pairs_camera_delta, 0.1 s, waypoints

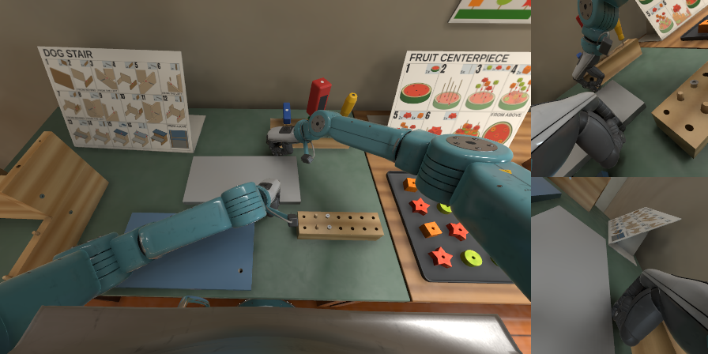R 31 -79 717, -12 47 87, -86 -49 15, 0, tips 21 44 80, 19 39 121, 6 43 75. L 29 85 597, 19 60 77, -16 80 -58, 0, tips 21 -44 80, 15 -62 128, 6 -44 74. Base. Camera 1369, 0 -56 -83

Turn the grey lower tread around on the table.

R: position x=+0 y=-3 z=+2 rotation rx=-0.2 ry=+0.1 rz=+0.3 thumb thumb_x=+0 thumb_y=+0 thumb_z=+0 index index_x=+2 index_y=-6 index_z=-3 middle middle_x=+0 middle_y=+0 middle_z=+0 | L: position x=-2 y=+3 z=-2 rotation rx=+0.4 ry=+0.0 rz=+0.4 thumb thumb_x=+0 thumb_y=+0 thumb_z=+0 index index_x=-1 index_y=-4 index_z=+0 middle middle_x=+0 middle_y=+0 middle_z=+0 | base forward=+0 left=+0 turn_left=+0.0
